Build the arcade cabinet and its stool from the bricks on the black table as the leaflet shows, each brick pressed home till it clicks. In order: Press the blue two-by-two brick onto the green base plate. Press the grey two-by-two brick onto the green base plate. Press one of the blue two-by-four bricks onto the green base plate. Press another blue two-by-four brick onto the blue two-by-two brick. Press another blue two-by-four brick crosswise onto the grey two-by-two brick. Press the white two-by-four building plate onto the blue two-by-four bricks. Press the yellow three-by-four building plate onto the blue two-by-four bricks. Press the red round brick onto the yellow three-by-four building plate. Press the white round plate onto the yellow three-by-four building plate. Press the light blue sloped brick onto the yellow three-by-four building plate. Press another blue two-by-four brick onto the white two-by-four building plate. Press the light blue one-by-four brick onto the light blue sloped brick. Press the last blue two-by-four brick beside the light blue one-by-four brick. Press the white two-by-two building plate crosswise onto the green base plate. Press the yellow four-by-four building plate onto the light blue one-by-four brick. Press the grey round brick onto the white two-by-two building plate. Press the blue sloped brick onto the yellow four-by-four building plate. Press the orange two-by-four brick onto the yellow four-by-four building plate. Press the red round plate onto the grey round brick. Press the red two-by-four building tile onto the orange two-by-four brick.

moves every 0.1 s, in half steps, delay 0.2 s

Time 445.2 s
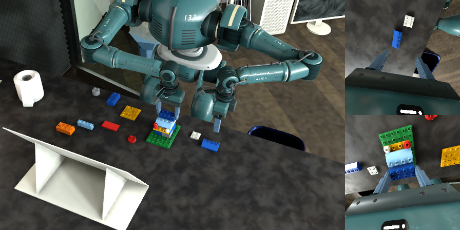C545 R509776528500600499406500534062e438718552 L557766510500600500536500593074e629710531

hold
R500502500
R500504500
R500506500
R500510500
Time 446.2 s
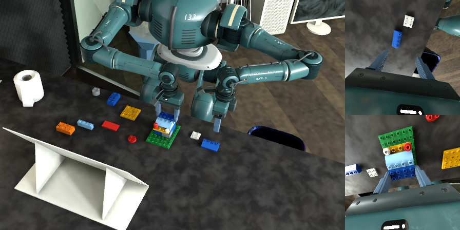C545 R509778528500600499406500534062e438719552 L557766510500600500536501593074e629710531

R500516500
R500506500
R500504500
hold
hold
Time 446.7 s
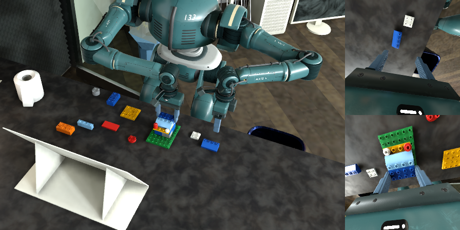C545 R509778528499600499406500534062e438719552 L557766510500600500536500593074e629711531

hold
R500504500502500499513
R500502500
hold
hold
hold
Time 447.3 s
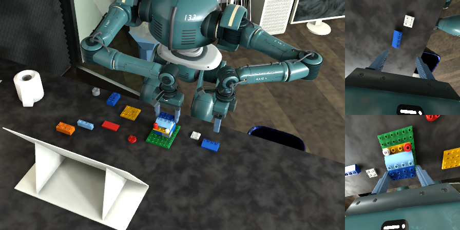C545 R509779527500600500406500534073e438720552 L557766510500600500536500593074e629710531

hold
R500498500
R500486500
R496472500
R479458500
R459454499
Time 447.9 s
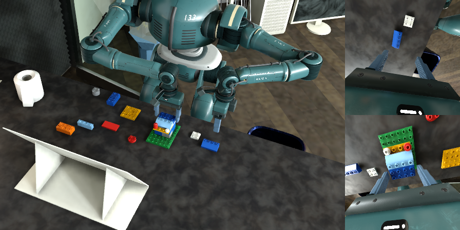C545 R509776528500600500406500534075e438719552 L557766510500600500536500593074e629710531

R429468499
R407488500
R395502500
R393512499
R393518499
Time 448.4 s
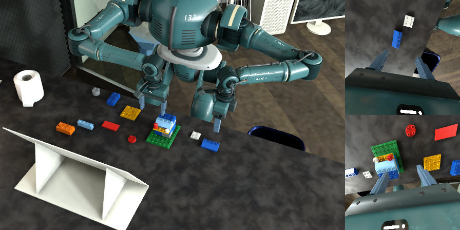C545 R492769527500600500406500534075e426714558 L557766510500600500536500593074e629710531

R393518499
R393518499
R391518500
R391518500
R393518499
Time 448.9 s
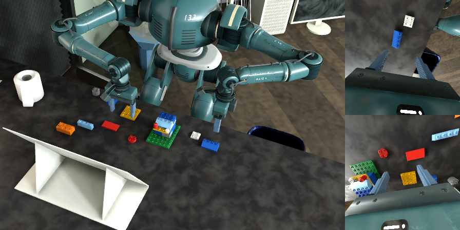C545 R463773526500600500406500534075e407716573 L557766510500600500536500593074e629710532

R398518500
R405520501
R419522501
R436526500
R462526500
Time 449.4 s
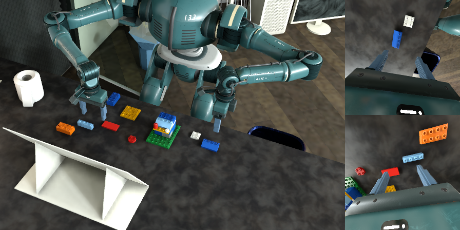C545 R437778526500600500406500534075e397717588 L557766510500600500536500593074e629710532

R479524500
R493516499
hold
hold
hold
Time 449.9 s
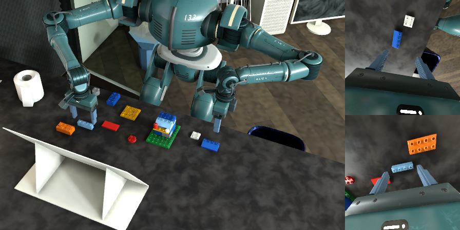C545 R429784525500600500406500534075e395719592 L557766510500600500536500593074e629710531

hold
hold
hold
R502498499500502500500
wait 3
R500510500
R500520500
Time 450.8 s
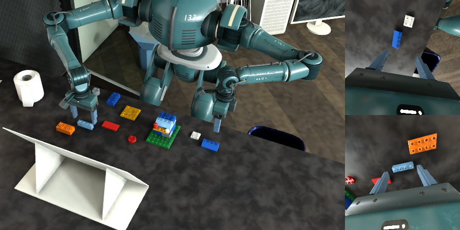C545 R429783525500600500406500535075e395719592 L557766510500600500536500593074e629710531

R500528500
R500530500e500504500
R500526500
R499518498
hold
